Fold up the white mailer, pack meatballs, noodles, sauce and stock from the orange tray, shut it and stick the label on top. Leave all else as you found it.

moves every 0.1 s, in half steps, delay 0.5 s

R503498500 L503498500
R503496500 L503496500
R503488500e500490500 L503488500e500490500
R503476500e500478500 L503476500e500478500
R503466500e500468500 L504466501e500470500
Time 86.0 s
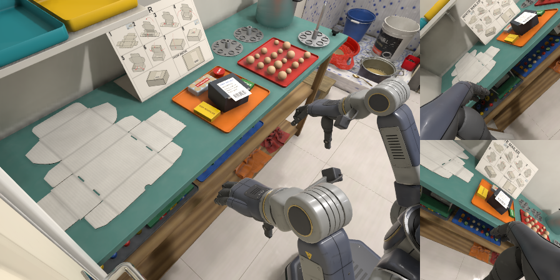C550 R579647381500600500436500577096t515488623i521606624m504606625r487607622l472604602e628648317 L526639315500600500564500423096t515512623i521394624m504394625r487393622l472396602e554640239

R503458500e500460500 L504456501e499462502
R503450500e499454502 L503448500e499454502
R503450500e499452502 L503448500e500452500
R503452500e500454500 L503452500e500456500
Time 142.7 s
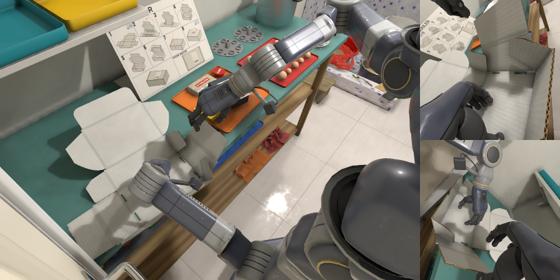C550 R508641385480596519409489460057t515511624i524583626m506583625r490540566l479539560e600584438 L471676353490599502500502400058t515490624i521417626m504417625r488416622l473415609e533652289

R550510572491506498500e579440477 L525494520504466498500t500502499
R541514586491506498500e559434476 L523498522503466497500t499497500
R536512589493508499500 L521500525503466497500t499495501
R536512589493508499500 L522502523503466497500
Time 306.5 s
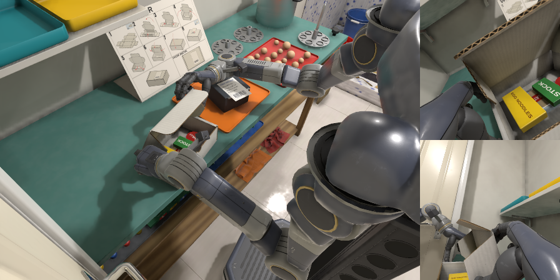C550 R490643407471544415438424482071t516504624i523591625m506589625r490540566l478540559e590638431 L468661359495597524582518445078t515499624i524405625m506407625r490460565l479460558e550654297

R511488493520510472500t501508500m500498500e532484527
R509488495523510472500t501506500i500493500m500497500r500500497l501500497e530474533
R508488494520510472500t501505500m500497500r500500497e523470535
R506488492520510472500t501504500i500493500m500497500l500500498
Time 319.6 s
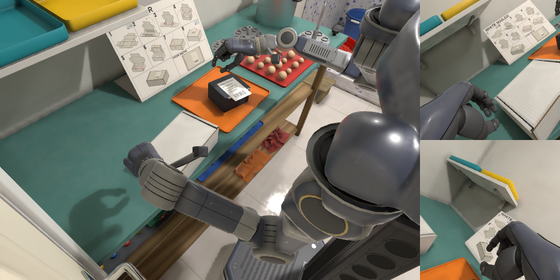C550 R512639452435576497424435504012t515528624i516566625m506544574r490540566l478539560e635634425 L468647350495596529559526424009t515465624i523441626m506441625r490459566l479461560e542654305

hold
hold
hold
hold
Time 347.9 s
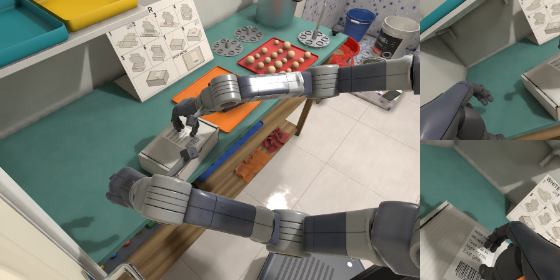C550 R486657392497600502417496556025t515527624i524566625m506566625r490540566l479539560e584618404 L463643328495598519584514447062t515492625i524415626m506414626r490459566l479461560e548641304

Rt500506498i500496499m500497499r500500499l500500499
R502498501t500501500i500501500m500499500r500501500l501500500
Rt500504500i500499500m500498500r500500499l501500499
Rt501507498i499497499m500497499r500500497l501501498
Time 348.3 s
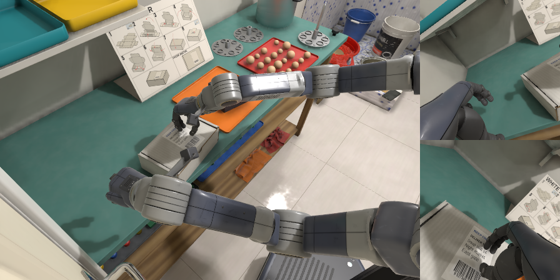C550 R487657392497600502417496556021t515529624i524565625m506565625r490540565l479539559e585618404 L463643328496598519584514447062t515492625i524415626m506414626r490459566l479461560e548641304

Rt500499500i500500501m501500500r500500501l500500501
Rt500495501m500502501
R504498501t499494502m500503501
R507498501i500501500
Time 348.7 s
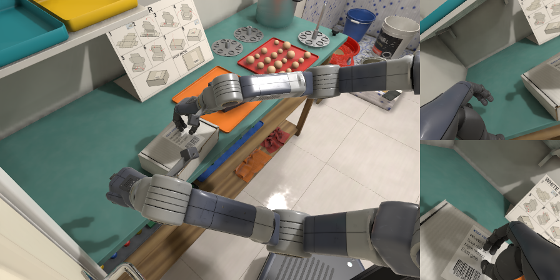C550 R487657393496600503417495556016t515532623i524563625m506563625r490540565l479539559e585618404 L463643328495598519584514447062t515492625i524415626m506414626r490459566l479461560e548641304

hold
R503498500
hold
hold
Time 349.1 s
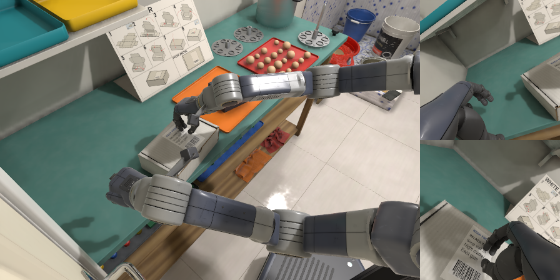C550 R487657393496600503417495556017t515531624i524563626m506563625r490540566l479539559e585618404 L463643328495598519584514447062t515492625i524415626m506414626r490459566l479461560e548641304

R503510500
R502520501
R503516500
R503508500
R502496501
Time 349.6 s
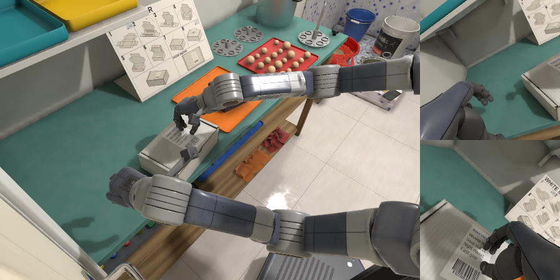C550 R487657393496600503417495556019t515530625i523564626m506564625r490540566l479539560e585618404 L463643328495598519584514447062t515492625i524415626m506414626r490459566l479461560e548641304

R501486498t501501500i500499500
R490486484t501505499i500497499m500498499r500500499l500500499
R483494470t501510498i500495499m500496499r500500497l501500497
R488508477t500501500i500499500m500499500r499500500l501500500
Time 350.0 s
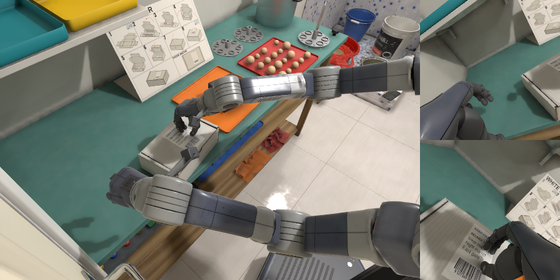C550 R487659392496600503417495556019t514530624i523564626m506564625r490540566l479539560e585619404 L463642327495598520584514447062t515492625i524415626m506414626r490459566l479461560e548641304

R496518492t500503499i500498500m500499500r499500500l501500500
R503514500t500496501i500501501m500501501r500500502l500500502
Rt500497501l500500501
R503496503t500496501i500502500
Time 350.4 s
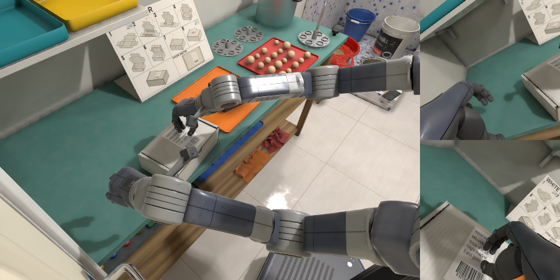C550 R485657389496600503417496556012t515535624i523561625m506562624r490540565l479539558e583618402 L463643328495598519584514447062t515492625i524415626m506414626r490459566l479461560e548641304

R503486500t500495501
R493484484t500497501
R483492470t500499500e477482481
R488508477t500501500e484488484
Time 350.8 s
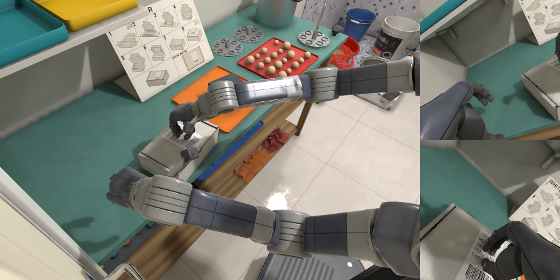C550 R484659388496600503417495556011t515535623i523560625m506562625r490540566l479539560e582618400 L463642327495598520584514447062t515492625i524415626m506414626r490459566l479461560e548641304

R498520493
R502514501
hold
hold
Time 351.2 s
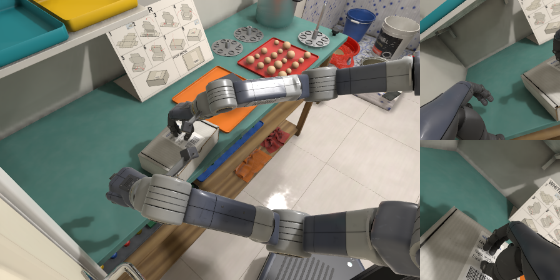C550 R482657385496600503417495556016t515531625i524562625m506562625r490540566l479539560e579616398 L463643328495598519584514447062t515492625i524415626m506414626r490459566l479461560e548641304

hold
hold
hold
R506490502t501496500i500505500m500505500
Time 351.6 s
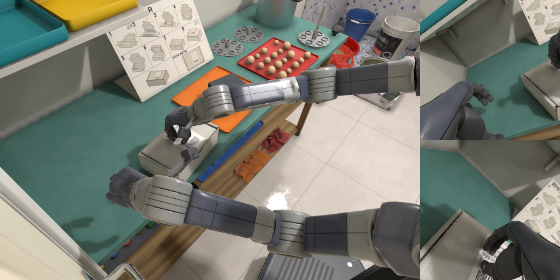C550 R481659384496600503417495556016t515532624i524562625m506562625r490540566l479539560e579616397 L463642327495598520584514447062t515492625i524415626m506414626r490459566l479461560e548641304

R506470505t501495500i500504500m500504500
R513456516500496503500t500488500i500511500m500512500
R527452530502492504500t500482500i500518500m500518500
R538454545502490504500t500477500i500523500m500523500
R545456555502488504500t500475500i500525500m500525500e542504553
